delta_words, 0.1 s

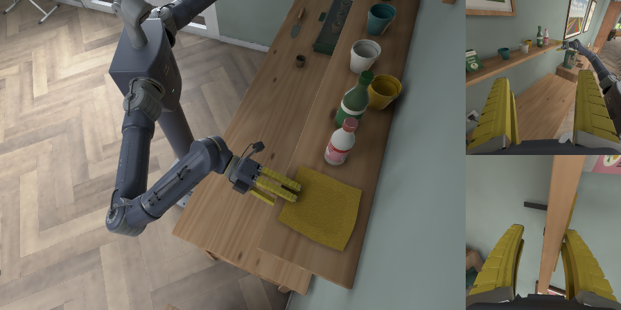R 86 706 246, 86 27 -44, 24 -96 -12, 71. L 30 514 1176, 24 14 -96, -96 -12 -26, 110. Camera 1260, -8 88 47, 100 9 0

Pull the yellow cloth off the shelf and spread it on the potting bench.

R left 25 down 1 away 10 ccw 2 close 3 L right 0
